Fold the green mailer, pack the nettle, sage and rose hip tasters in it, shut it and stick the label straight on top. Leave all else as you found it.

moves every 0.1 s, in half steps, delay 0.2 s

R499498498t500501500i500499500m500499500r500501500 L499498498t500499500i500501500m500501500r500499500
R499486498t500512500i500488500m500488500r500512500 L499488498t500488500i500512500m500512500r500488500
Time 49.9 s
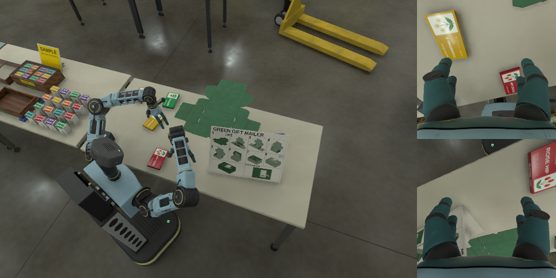C556 R452806428500600500425500566112t519434631i519566631m481566631r481434631e464768354 L409810496500600500576500435112t519566631i519434631m481434631r481566631e334770491

R499468498 L499468498
R497466500t500511499i500489499m500489499r500511499 L499464498t500489500i500511500m500511500r500489500
R496476498t500511499i500490499m500490499r500510499 L496476498t500489500i500511500m500511500r500489500
Rt500512500i500489500m500489500r500511500 Lt500489500i500511500m500511500r500489500
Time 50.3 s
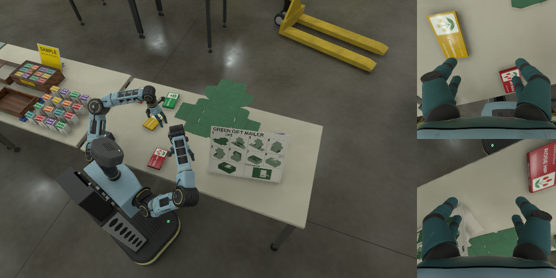C556 R453803428500600500425500566094t519445631i519555632m481555632r481444632e463767354 L409807496500600500576500434095t519555631i519444631m481444631r481556631e335770490

Rt500513500i500488500m500488500r500512500 Lt500489500i500511500m500511500r500489500
Rt500513500i500488500m500488500r500512500 Lt500489500i500511500m500511500r500489500
Rt500512500i500488500m500488500r500512500 L499498498t500489500i500511500m500511500r500489500
Rt500512500i500488500m500488500r500512500 Lt500489500i500511500m500511500r500489500
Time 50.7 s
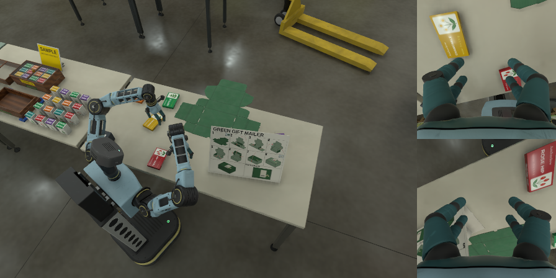C556 R452801428500600500425500566067t519460631i519543631m481543631r481457631e463766355 L409805496500600500576500434069t519542631i519456631m481456631r481544631e335769490

Rt500511500i500488500m500488500r500512500 Lt500488500i500511500m500511500r500488500
Rt500505500i500489500m500489500r500511500 Lt500488500i500512500m500512500r500488500
Rt500504500i500495500m500495500r500505500 Lt500494499i500512499m500512499r500488499
Rt500501500 Lt500495499i500506499m500506499r500494499
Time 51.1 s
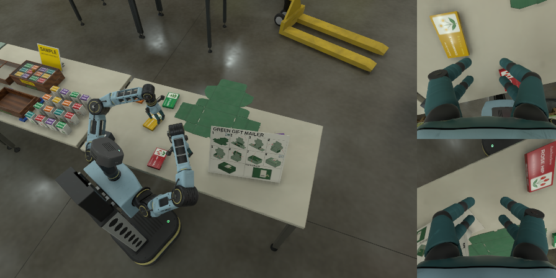C556 R452801428500600500425500566037t519475631i519528631m481528631r481472631e463766355 L409805496500600500576500434039t519525632i519471632m481471632r481529632e335769490

Rt500507499i500491498m500491498r500509498 Lt500498499i500502499m500502499r500498499
Rt500501500i500498500m500498500r500502500 Lt500493499i500508498m500508498r500492498
Rt500506499i500490498m500490498r500510498 Lt500501500i500501500m500501500r500499500
R499498498t500498501i500502501m500502501r500498501 Lt500494498i500511497m500511497r500489497
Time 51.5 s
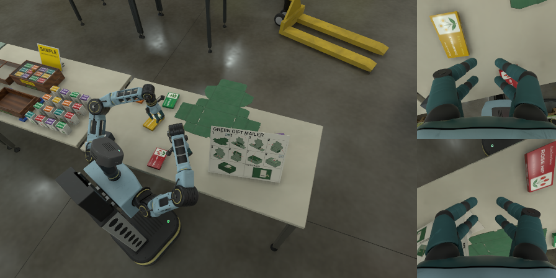C556 R452801428500600500425500566027t519479631i519522631m481522631r481478631e463766355 L409805496500600500576500434028t519521630i519477631m481477631r481523631e335769490

R499494498 L499496498t500502501i500499501m500499501r500501501
R499488498i500504501m500504501r500496501e498488501 L499488498e502488499
R496478498t500498500e500478500 L499478498e502478499
R496470498e500468500 L497470500e500468500
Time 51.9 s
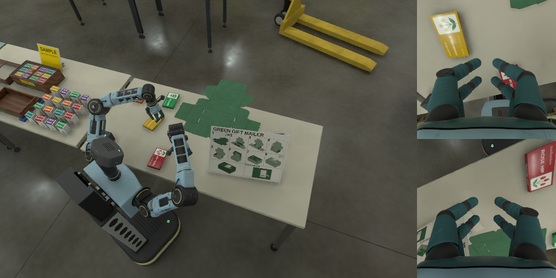C556 R452800428500600500425500566028t519478631i519522631m481522631r481478631e463766355 L409805496500600500576500434020t519518630i519483630m481483630r481517630e335769490

R497462500e501462502 L497462500e501462502
R499454498e501454502 L497454500e501456502
R499446498e500448503 L499446498e503450500
R499438498e498446504 L499438498e504446499
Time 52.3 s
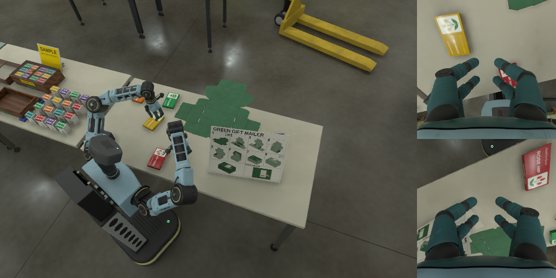C556 R452795428500600500425500566030t519477631i519523631m481523631r481477631e462761355 L409799496500600500576500434025t519520631i519480631m481480631r481520631e335764489

R499436498e498446504 L499436498e505446496
R499442498e500448503 L499442498e503448498
R497448500e500450503 L499448498e503450500
R497450500e501450502 L499450498e501452502
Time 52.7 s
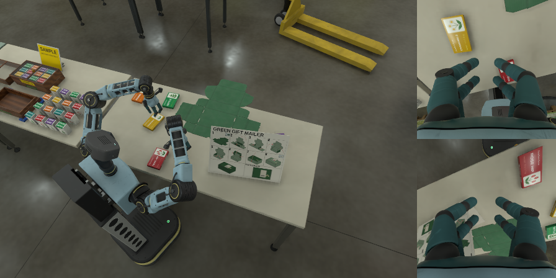C556 R452784428500600500425500566030t519477631i519523631m481523631r481477631e462752355 L409788496500600500576500434025t519520631i519480631m481480631r481520631e335755489

R497450500e501450502 L497448500e501450502
R499448498e501448502 L497448500e501450502
R499446498e498448501 L497446500e502448499
R499448498e498450501 L499448498e503450500
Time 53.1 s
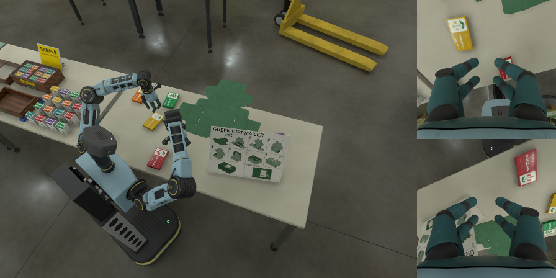C556 R452775428500600500425500566030t519477631i519523631m481523631r481477631e462743355 L409779496500600500576500434025t519520631i519480631m481480631r481520631e335746489

R499450498e500450503 L499450498e503452500
R499448498e500450503 L499448498e503452500
R497448500e501450502 L499448498e503450500
R496450498e501450502 L498450497e501450502
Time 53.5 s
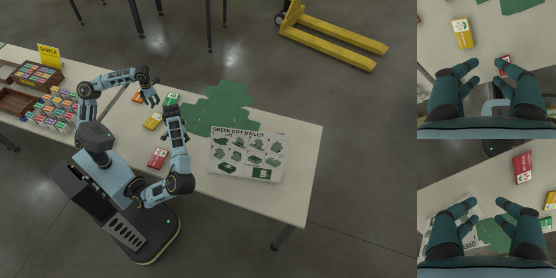C556 R452766428500600500425500566030t519477631i519523631m481523631r481477631e462734355 L409770496500600500576500434025t519520631i519480631m481480631r481520631e335737489

R496448498e501448502 L496448498e500448500
R499448498e501448502 L497448500e500448500
R499444498e500448503 L497446500e503448500
R499448498e500448503 L499448498e503450500
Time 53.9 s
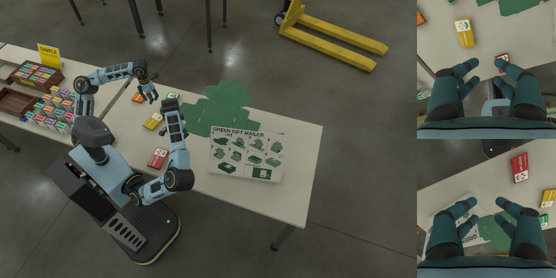C556 R452757428500600500425500566030t519477631i519523631m481523631r481477631e462725355 L409761496500600500576500434025t519520631i519480631m481480631r481520631e335728489

R499450498e501450502 L499450498e503450500
R497450500e501450502 L499448498e503450500
R497450500e501450502 L499450498e501450502
R497448500e501448502 L498448497e501450502
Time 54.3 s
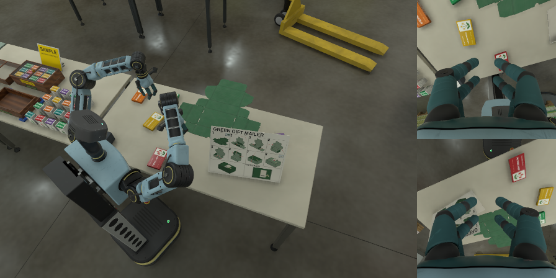C556 R452748428500600500425500566030t519477631i519523631m481523631r481477631e462716355 L409752496500600500576500435025t519520631i519480631m481480631r481520631e335718489

R498444497e500446503 L496446498e503448500
R498444497e500448503 L497444500e502448499
R498446497e500448503 L497446500e503450500
R499450498e501450502 L499450498e503450500
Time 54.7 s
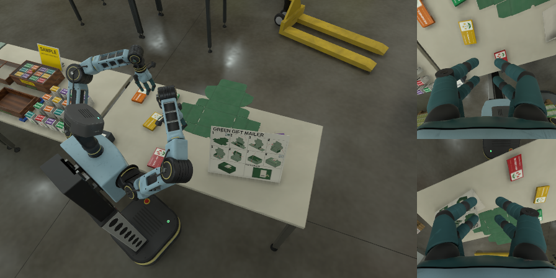C556 R452739428500600500425500566030t519477631i519523631m481523631r481477631e462706355 L409743496500600500576500434025t519520631i519480631m481480631r481520631e335709489

R499450498e501450502 L499450498e501450502
R497448500e500448503 L499448498e503448500
R497448500e500448503 L498446497e503448500
R497448500e500448503 L496448498e503450500
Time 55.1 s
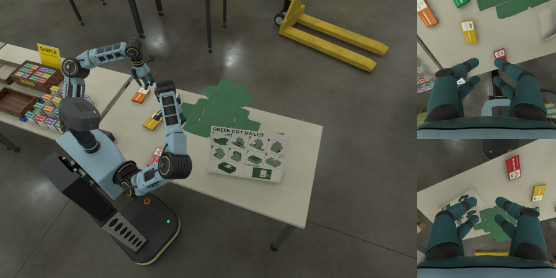C556 R452730428500600500425500566030t519477631i519523631m481523631r481477631e462697355 L409734496500600500576500434025t519520631i519480631m481480631r481520631e335700489

R498448497e500450503 L496448498e501450502
R498452497e501450502 L497452500e501452502
R499458498e503452500 L499458498e500452503
R499466498e503458500 L499468498e500458503
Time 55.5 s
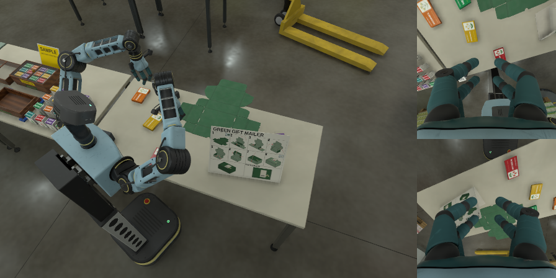C556 R452720428500600500425500566030t519477631i519523631m481523631r481477631e462688355 L409725496500600500576500434025t519520631i519480631m481480631r481520631e335691489

R499476498e503470500 L499476498e501472502
R496486498 L496484498e501486502
R497492500 L496492498
hold
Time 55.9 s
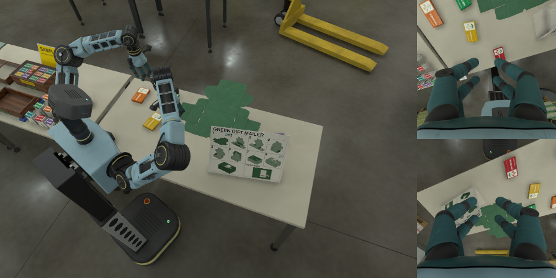C556 R452715428500600500424500566030t519477631i519523631m481523631r481477631e462681355 L409719496500600500576500434025t519520631i519480631m481480631r481520631e335683489

hold
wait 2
R496500498501498502500
R491502504502494503500
R483508511503486508500 L499498498
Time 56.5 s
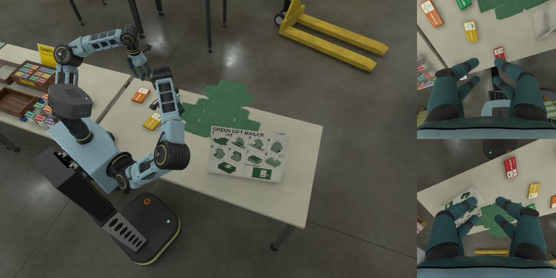C556 R452715428500600500425500566030t519477631i519523631m481523631r481477631e462680355 L409719496500600500576500434025t519520631i519480631m481480631r481520631e335683490

R473512518505478514500
R462516526507470520500
R454520532511462527500e526526528
R444522538514456532500e532534531
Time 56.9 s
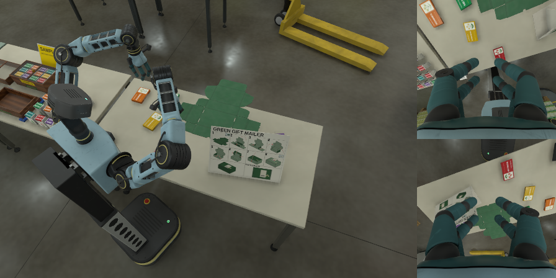C556 R450716430496600501420496560030t519477631i519523631m481523631r481477631e463681356 L409719496500600500576500435025t519520631i519480631m481480631r481520631e335683490

R435520540521450537500e536542533
R427516543526446543500e537548535
R420510544532444548500e537556535
R414502543540442555500e538564536
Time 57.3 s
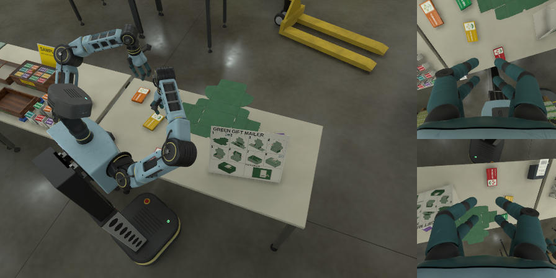C556 R441720437477597506410477537030t519477631i519523631m481523631r481477631e468686361 L409719497500600500576500434025t519520631i519480631m481480631r481520631e335683490

R414490543546444560500e538574534
R419478542555448566500e539584531
R428462540564454570500e536592528
R442448539572462574500e534604522
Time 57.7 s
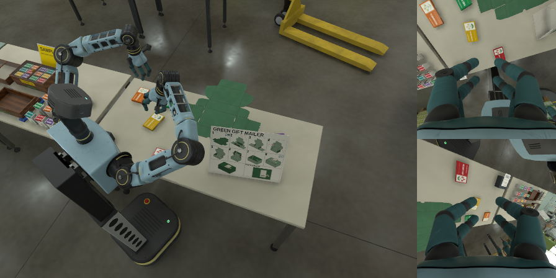C556 R425720445446583512416446497030t519477631i519523631m481523631r481477631e474696367 L409719496500600500576500434025t519520631i519480631m481480631r481520631e335683490

R464434538576474576500e529612515
R489426539578488579500e523618507
R512422539571504589500e516620501
R538424539559520601500e507626492
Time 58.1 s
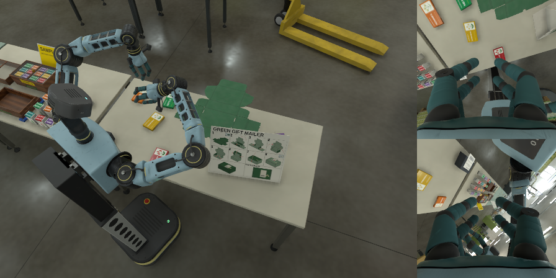C556 R414712453414546521450428452030t519477631i519523631m481523631r481477631e480712372 L409719497500600500576500434025t519520631i519480631m481480631r481520631e335683490

R570438545544536607500e498632481
R609464553529552607500e490632470
R642502560514564600500e481626459
R665544557498576590500e471620446
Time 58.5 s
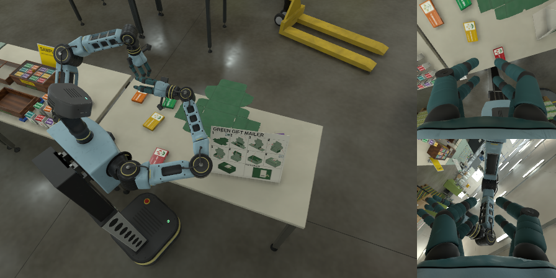C556 R419697460408484535485433427030t519477631i519523631m481523631r481477631e482733371 L409719496500600500576500434025t519520631i519480631m481480631r481520631e335682490

R672578537486584574500e466606426
R660610511470586553500e461586404
R630640489453578534500e460562392
R587666476437562516500e458542389
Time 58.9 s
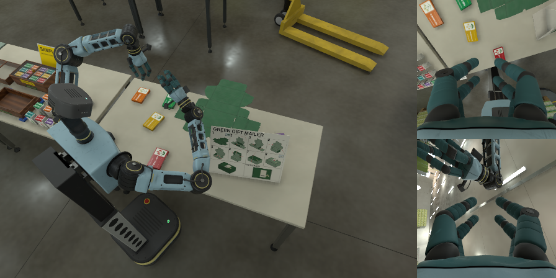C556 R447700471451441564491430429030t519477631i519523631m481523631r481477631e478753361 L409719497500600500576500434025t519520631i519480631m481480631r481520631e335683490

R540682464426542502500e457524394
R522672456421524492500e460508405
R526642445423508488500e464498420
R532606433433494488500e468492432
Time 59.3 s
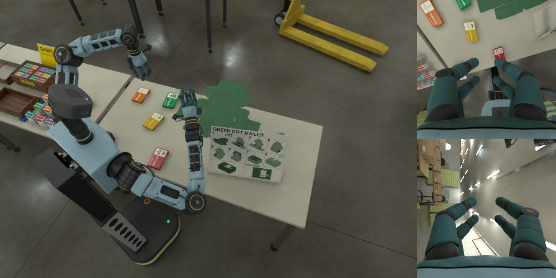C556 R467727468491464593479410463030t519477631i519523631m481523631r481477631e471761342 L409719496500600500576500434025t519520631i519480631m481480631r481520631e335683490

R512580417444476490500e468490439
R469582408450458498500e471486442
R426590400455446507500e470484445
R398588397462440516500e472482453
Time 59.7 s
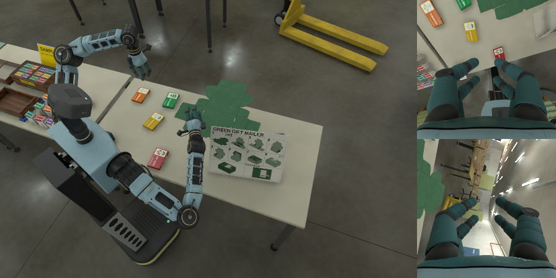C556 R472750457490506599472404503030t519477631i519523631m481523631r481477631e465760328 L409719496500600500576500434025t519520631i519480631m481480631r481520631e335683490

R387568395472438519500e473478455
R388542394481438522500e478474461
R398520397490440523500e483472468
R409500401498444524500e488470471
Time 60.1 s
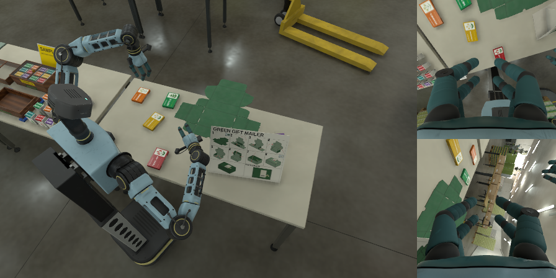C556 R456766439458526587475404517030t519477631i519523631m481523631r481477631e459757318 L409719496500600500576500434025t519520631i519480631m481480631r481520631e335683490

R421486410504450525500e492470476
R432476418508456524500e494470479
R444472427510460523500e497474487
R455470438511466521500e501478492
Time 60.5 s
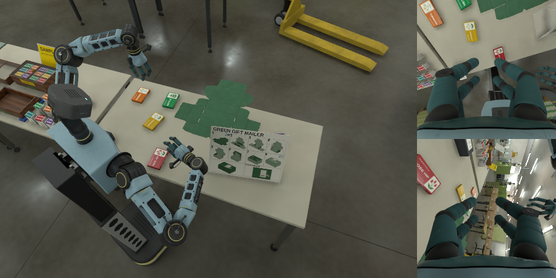C556 R438767420427519565485402512030t519477631i519523631m481523631r481477631e454752311 L409719496500600500576500434025t519520631i519480631m481480631r481520631e335683490

R465472448512472519500e502480493
R474476459509480516500e504480495
R481480469509486511500e503484498
R487486480506490508500
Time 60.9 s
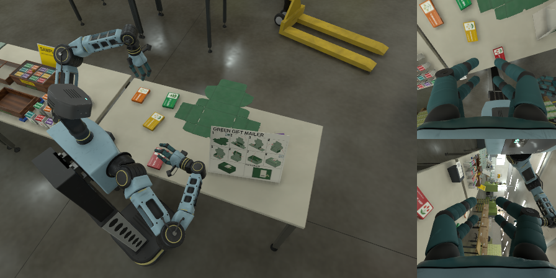C556 R431762409414505551496400503030t519477631i519523631m481523631r481477631e453749309 L409719496500600500576500434025t519520631i519480631m481480631r481520631e335683490

hold
hold
hold
hold
